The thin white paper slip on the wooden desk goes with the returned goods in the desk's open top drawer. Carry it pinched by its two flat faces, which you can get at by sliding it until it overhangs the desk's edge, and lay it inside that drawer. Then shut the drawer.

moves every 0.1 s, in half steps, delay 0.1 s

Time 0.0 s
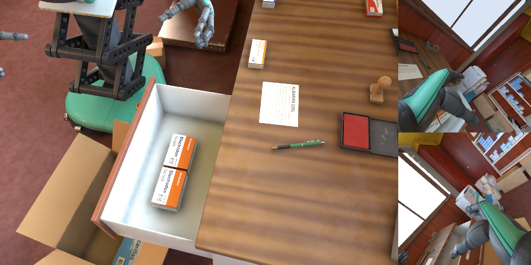C558 R368647404596505471472492404096t515488623i521606624m504606625r487607622l472604602e284690500 L479636407437513424423504564096t515512623i521394624m504394625r487393622l472396602e454670526

hold
L509502497502498497500
L525506495508494491500
L545510492515488486500
L560514488520484482500
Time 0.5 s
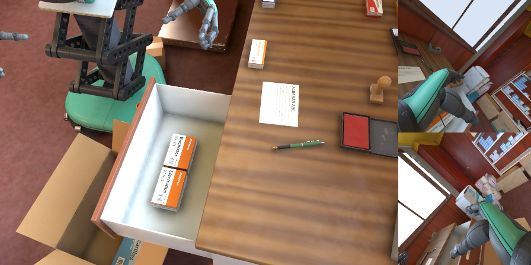C558 R368647404596505471472492404096t515488623i521606624m504606625r487607622l472604602e284690499 L482637406440519422422505562096t515512623i521394624m504394625r487393622l472396602e456668527

L566516485522482479500
L567518483523480477500
L567518483523480477500e544466489
L567518483522482479500e540486477
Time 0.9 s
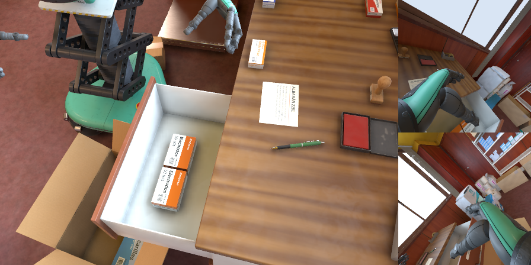C558 R368647404596505471472492404096t515488623i521606624m504606625r487607622l472604602e284690500 L497641402455540420415509552096t515512623i521394624m504394625r487393622l472396602e467658527

L567518483520482478500e539484476
L567518483521480476500e538484473
L566518482523480477500e538498463
L566518482523480477500e537498460
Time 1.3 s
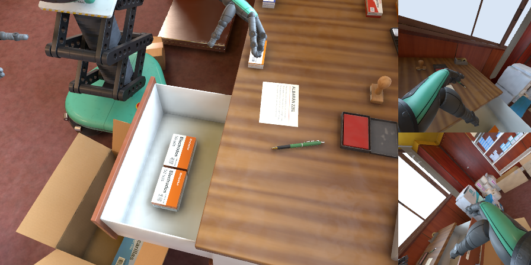C558 R368647404596505471472492404096t515488623i521606624m504606625r487607622l472604602e284690500 L512646399474558423411516543096t515512623i521394624m504394625r487393622l472396602e475654522

L569520482523480477500
L567520483523480477500
L566518482523482477500
L566518482523482477500e532494454
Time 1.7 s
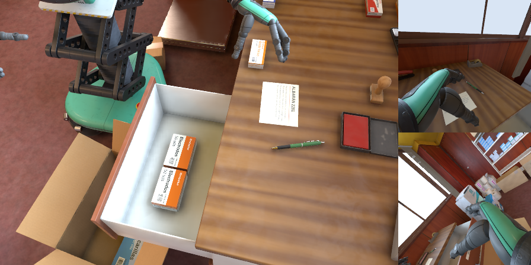C558 R368647404596505471472492404096t515488623i521606624m504606625r487607622l472604602e284690499 L528651395495573432409525533096t515512623i521394624m504394625r487393622l472396602e483652514

L567522481523480477500e528506449
L565522479523480477500e529494452
R500500500 L565522479523480477500e529482454
L564522481521482476500e527478453
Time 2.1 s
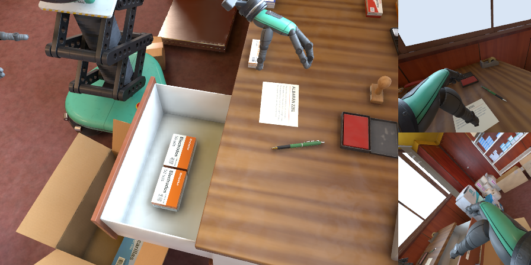C558 R368647404596505471472492404096t515488623i521606624m504606625r487607622l472604602e284690500 L543655391516583446410535526096t515512623i521394624m504394625r487393622l472396602e490650504

L566526482521482476500e526476452
L566528482523480477500
L564534481523480477500
L561542482523482477500
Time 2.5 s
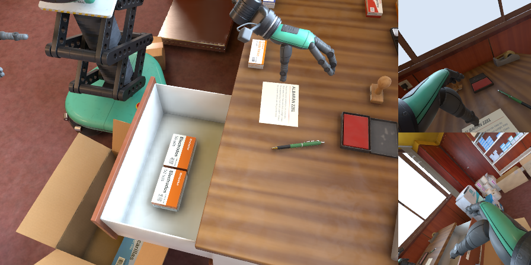C558 R368647404596505471472492404096t515488623i521606624m504606625r487607622l472604602e284690499 L558661387537586464413546520096t515512623i521394624m504394625r487393622l472396602e496645493

L556546483520482478500e512496440
L546548486519484479500e509498441
L535542488516488484500
L527534492511490488500
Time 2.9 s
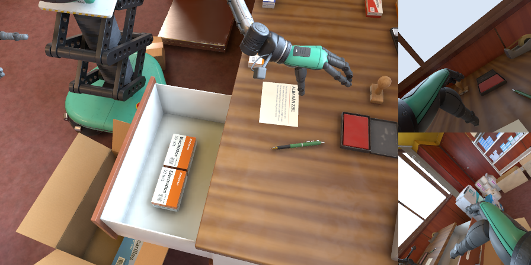C558 R368647404596505471472492404096t515488623i521606624m504606625r487607622l472604602e284690500 L570671384553583482419556518096t515512623i521394624m504394625r487393622l472396602e499643481

L518520495507494493500
L507508500503498495500
hold
hold
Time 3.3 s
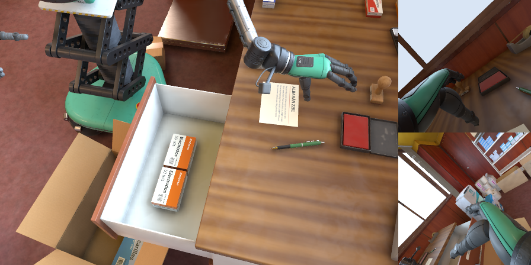C558 R368647404596505471472492404096t515488623i521606624m504606625r487607622l472604602e284690500 L573675383558581487421559518096t515512623i521394624m504394625r487393622l472396602e499641475

L500500500
Le498508499
Le494528498
L500500500e490542498
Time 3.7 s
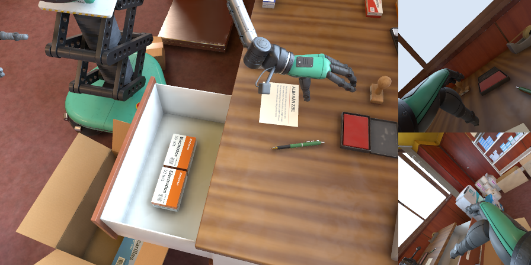C558 R368647404596505471472492404096t515488623i521606624m504606625r487607622l472604602e284690500 L573675383558581487421559518096t515512623i521394624m504394625r487393622l472396602e499642475

L498502499e488544496
Le486542495
L497502501502500501500e483546493
Le480548491
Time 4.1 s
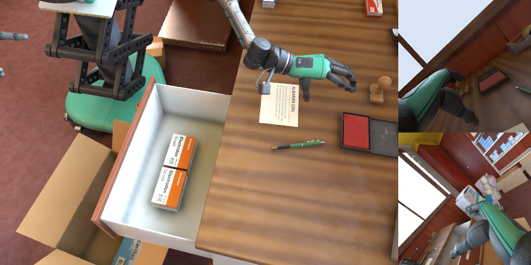C558 R368647404596505471472492404096t515488623i521606624m504606625r487607622l472604602e284690499 L573675383558581487421559517096t515512623i521394624m504394625r487393622l472396602e497651475

L498500499e477550487
L499500497e475548483
Le474546482
L498500499e479534485
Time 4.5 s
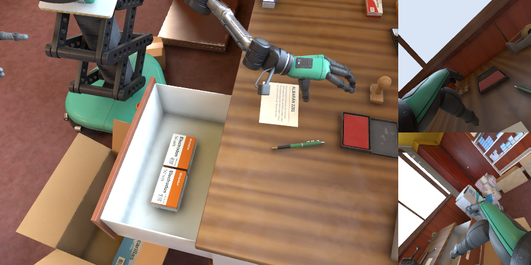C558 R368647404596505471472492404096t515488623i521606624m504606625r487607622l472604602e284690499 L573675383557581488421559518096t515512623i521394624m504394625r487393622l472396602e492662472

L499502502499500502500
L500500500
hold
hold
hold
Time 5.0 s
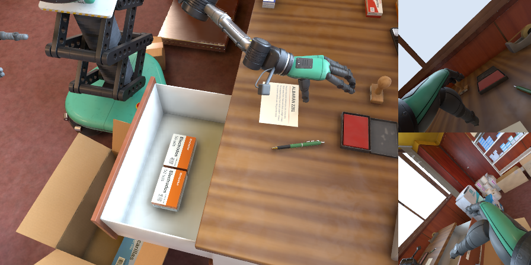C558 R368647404596505471472492404096t515488623i521606624m504606625r487607622l472604602e284690499 L573675383557581488421558517096t515512623i521394624m504394625r487393622l472396602e489666470

L499502502
L499506502
L500510500499502497500
L500512500
L501512503
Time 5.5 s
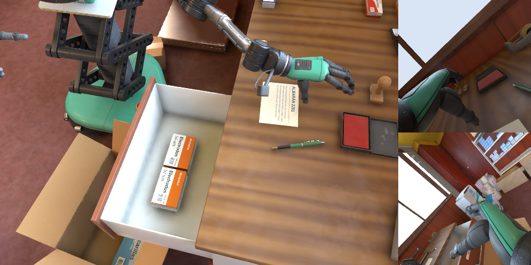C558 R368647404596505471472492404096t515488623i521606624m504606625r487607622l472604602e284690499 L573677383558581487421559518096t515512623i521394624m504394625r487393622l472396602e489666470

L501512503
L502510501
L503510499
L504510498
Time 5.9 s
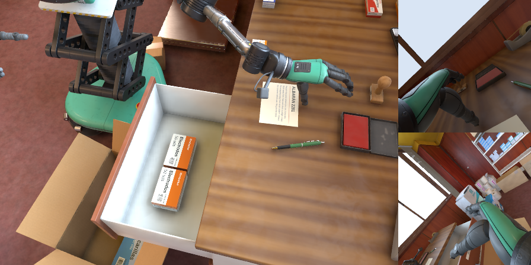C558 R368647404596505471472492404096t515488623i521606624m504606625r487607622l472604602e284690499 L574679384558581487421559518096t515512623i521394624m504394625r487393622l472396602e488667471

L504510498
L506508499
L499500502
hold
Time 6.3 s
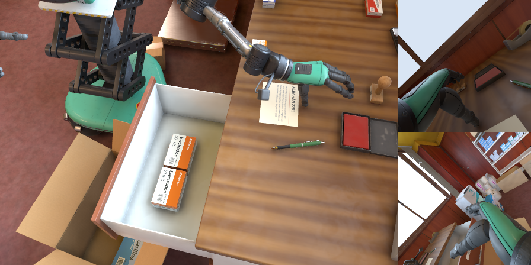C558 R367647404596505471472492404096t515488623i521606624m504606625r487607622l472604602e284690499 L574680383558581487421559518096t515513623i521394624m504394625r487393622l472396602e488667470

hold
hold
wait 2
L488502504
L473504508
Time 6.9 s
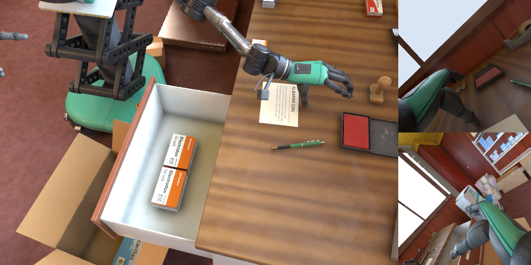C558 R368647404596505471472492404096t515488623i521606624m504606625r487607622l472604602e284690499 L573680383558581487421559518096t515512623i521394624m504394625r487393622l472396602e488667470

L456504511
L442504513
L437504514t500503499
L435504516t500504499e484518530
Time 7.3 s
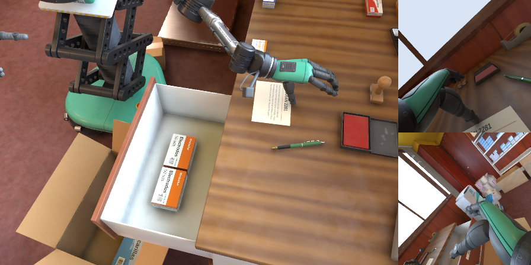C558 R368647404596505471472492404096t515488623i521606624m504606625r487607622l472604602e284690499 L563680386558580487422559517096t515509624i521394624m504394625r487393622l472396602e485672475

L435504516t500505498e487514530
L435504516t500506498
L437504514t500506498
L438504513t500506498
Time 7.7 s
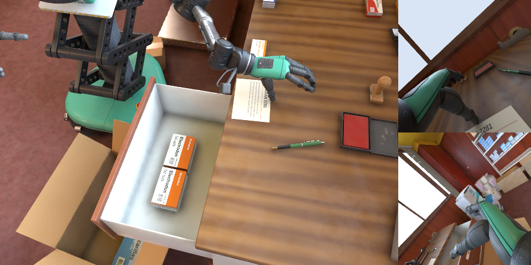C558 R368647404596505471472492404096t515488623i521606624m504606625r487607622l472604602e284690499 L549680390558580487422560517096t515510624i521394624m504394625r487393622l472396602e482675481

L452504510
L467504509t500507498
L483504503
Lt500506498
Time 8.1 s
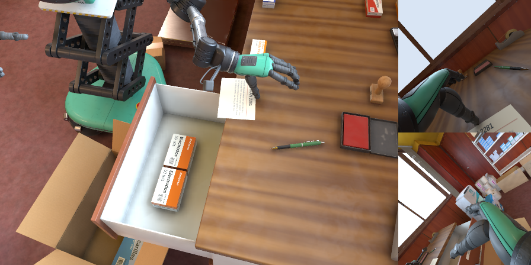C558 R368647404596505471472492404096t515488623i521606624m504606625r487607622l472604602e284690499 L540680392558580487421559517096t515511623i521394624m504394625r487393622l472396602e479678484

L498504499t500507498
hold
Lt500507497
Lt500503499i500501501m500502500r500502500l500501501
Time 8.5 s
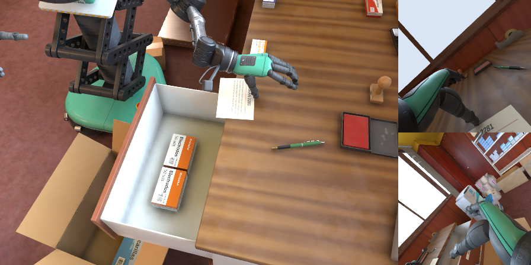C558 R368647404596505471472492404096t515488623i521606624m504606625r487607622l472604602e284690499 L540680392558581487421559517096t515512623i521394624m504394625r487393622l472396602e478678484

L498490499t500494501i500507501m500507500r500507500l500505503e506492502
L496472499t500487502i500512501m500512500r500512500l500508504
L474462502499500497500t500489501i500514500m500512500r500512500l500508504
L449468506500498493500t500488500i500512500m500512500r500512500l501508504
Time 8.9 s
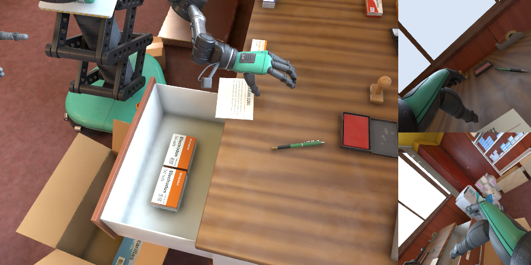C558 R368647404596505471472492404096t515488623i521606624m504606625r487607622l472604602e284690499 L539677392558581487421559518085t515504625i521404625m504403625r488403622l472402606e479677484

L431484508500496490500t500489500i500512500m500512500r500512500l501507503e493506507
L421502509498496489500t500488500i500513500m500512500r500512500l500510502e490508510
L418512509498496489500t500487500i500512500m500512500r500512500l500512501e489508509
L417512511500496490500t500489500i500505500m500511500r500511500l500511500e489508505
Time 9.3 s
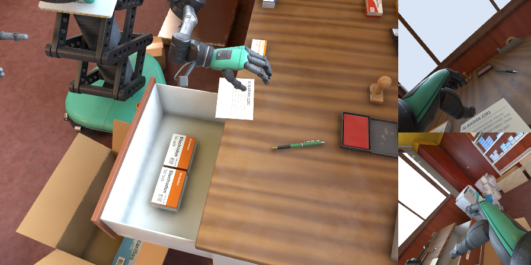C558 R368647404596505471472492404096t515488623i521606624m504606625r487607622l472604602e284690499 L524674394564576487426565515056t515490624i521420625m504418625r488418622l473413610e478678486

L417512511500496490500t500491500i500505500m500505500r500505500l500505500e491508499
L418514509500496490500t500498500m500504500r500504500l500504500e482518495
L422524507498496492500t500497500l500503500e460534494
L428536506498496492500t500494499i500503500m500503500r500501500e441546498
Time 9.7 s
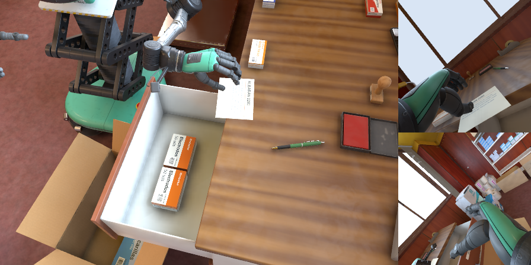C558 R368647404596505471472492404096t515488623i521606624m504606625r487607622l472604602e284690499 L507677396570571488430571512040t515481624i521427625m504426625r488426622l473422609e475681486

L448554505498498492500t500499500i500500501m500501500l499500500e431546508
L472568502499498494500t499500500i500499500l500501500e441534515
L507558500t500502500i500499500m500499500e471512514
L537536496
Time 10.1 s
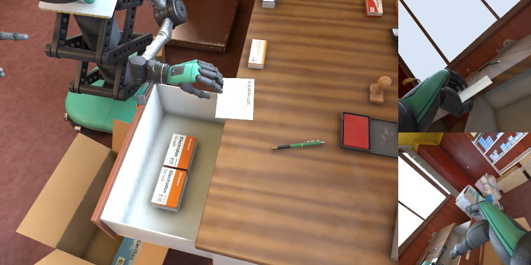C558 R368647404596505471472492404096t515488623i521606624m504606625r487607622l472604602e284690499 L498689397573567490434574510037t515479624i521427626m504428625r488426622l472424609e462690487

L545516495
L537506496
L523500499
hold
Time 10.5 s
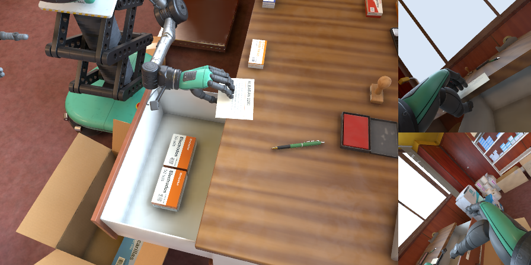C558 R368647404596505471472492404096t515488623i521606624m504606625r487607622l472604602e284690499 L506692396573567490434574510038t515480624i521427626m504427625r488426622l473425609e462689488

hold
hold
L498496499t500496500i500505500m500505500r500505500l500504500
L498492499
L499492502t500496500i500506500m500505500r500505500l500504500
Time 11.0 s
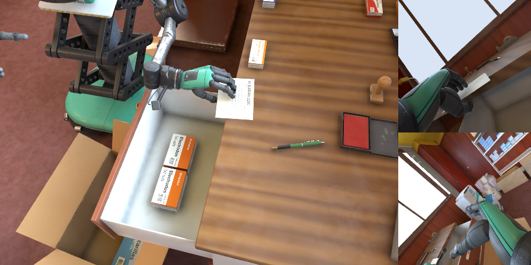C558 R368647404596505471472492404096t515488623i521606624m504606625r487607622l472604602e284690499 L507692396573567489434574510036t515479624i521428626m504428625r488427622l473425609e463689488

L499492502t500497500i500506500m500505500r500505500l500505500
L497492501t500497500i500506500m500505500r500505500l500505500
L498492499t500497500i500506500m500505500r500505500l500505500
L500492500t500496500i500506500m500505500r500505500l500505500
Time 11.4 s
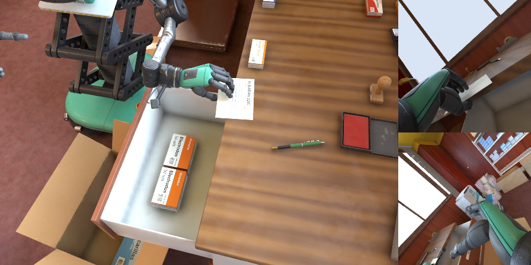C558 R368647404596505471472492404096t515488623i521606624m504606625r487607622l472604602e284690499 L506690396573567489434574510024t515474624i521436626m504435625r488434622l473432609e463689488

L500490500t500496500i500506500m500505500r500505500l500505500
L497490501t500496500i500506500m500505500r500505500l500505500
L497492501t500496500i500506500m500505500r500505500l500505500
L500494500t500496500i500506500m500505500r500505500l500505500
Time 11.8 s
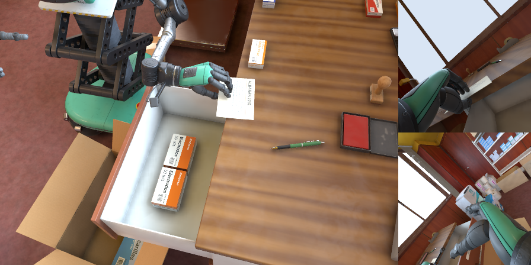C558 R368647404596505471472492404096t515488623i521606624m504606625r487607622l472604602e284690499 L506688396573567489434574510013t515470624i521443626m504441625r488440622l473438609e463689488

Lt500496500i500505499m500505499r500505500l500505500
L500496500t500496500m500506500r500505500l500506500
L500496500t499496500r500504500
Lt499495500
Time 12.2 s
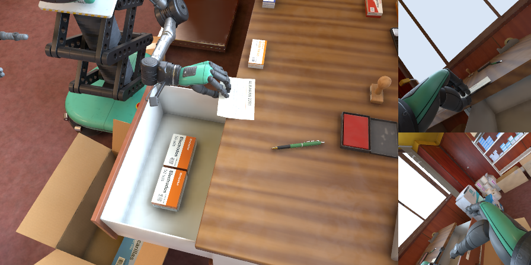C558 R368647404596505471472492404096t515488623i521606624m504606625r487607622l472604602e284690499 L506688396573567489434574510003t516466624i521449625m504447625r488446622l472444609e463689488

Lt500499500r500504500l500503500
Lt501495498i500503499m500501499r500505500l500505500
Lt501491497i499506498m500503498
R500498500e512506504 L500498500t501490497
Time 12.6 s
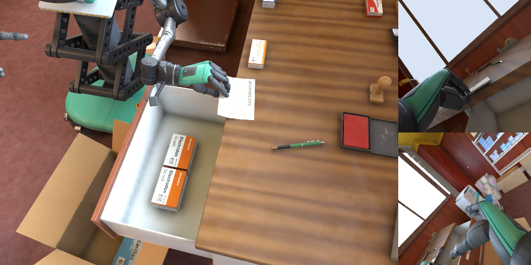C558 R368647404596505471472492404096t515488623i521606624m504606625r487607622l472604602e284690499 L506687396573567489434574510000t515464624i521449625m504449626r487451622l472449610e463689488

R502486501e567520522 L500486500498500499500t501490497i499507498m500503499r500502499e464508502
R502466504497500501500e580504529 L499468502497502501500m500503499e423508498
R501450506e552472519 L499454502t501490497i500508497e407496494
R499448504e528458509 L497448501m500503499e411482487
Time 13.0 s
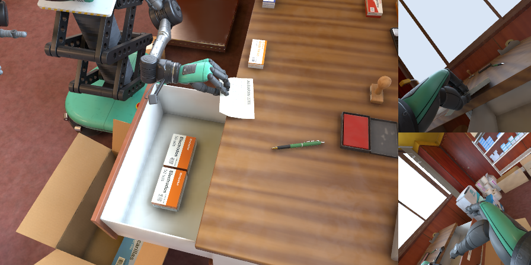C558 R368643404596504471472491404096t515488623i521606624m504606625r487607622l472604602e295692503 L506684396573567489434574509000t515462624i520450625m504451625r487453622l472451609e455690487

R498454499e520456506 L497454498e423474485
R499462497e516456509 L498460499e431468487
R499476497503500499500e511456515 L498474499e438462491
R499492497e509470516 L498490499501500498500e447472492
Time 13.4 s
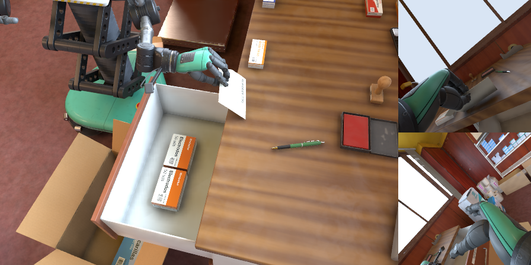C558 R368632404596504471472491404096t515488623i521606624m504606625r487607622l472604602e299683504 L506673396573567489434574509000t516462624i521451625m504451625r487453622l472452609e438685484

Le467490494
hold
L501500498
hold
